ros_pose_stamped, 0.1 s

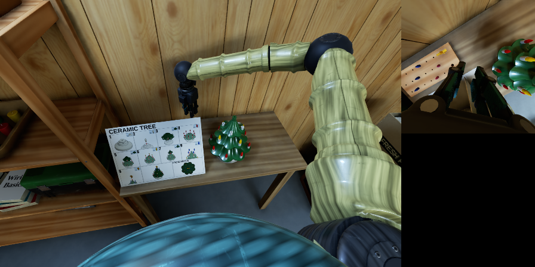R 792 -200 221, 5 -9 -99, -83 -56 1, 24. Base. Head -19 49. Camera 124 -26 847, 62 -21 -76, -32 -95 0
pose: {position: {x: 0.7918, y: -0.2003, z: 0.2213}, orientation: {x: 0.883, y: -0.467, z: 0.042, w: 0.028}}
gripper: {position: 0.0241}
base: {forward: 0.0000, left: 0.0000, turn_left: 0.000}
head: {pan: -0.328, tilt: 0.861}

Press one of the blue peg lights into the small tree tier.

pose: {position: {x: 0.8204, y: -0.1671, z: 0.1970}, orientation: {x: 0.914, y: -0.400, z: 0.059, w: 0.026}}
head: {pan: -0.325, tilt: 0.860}
